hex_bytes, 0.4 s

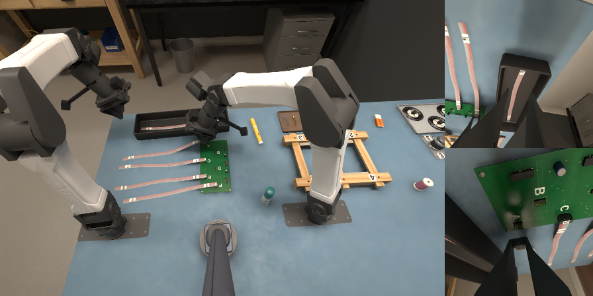R -61 587 410, -49 87 -4, 8 0 -100, 17. L -342 514 466, 35 93 8, -14 -3 99, 27. Camera 632, 0 84 54, 100 0 0

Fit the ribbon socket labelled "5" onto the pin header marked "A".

83280D84F8077F6807E96800800800800800800A51
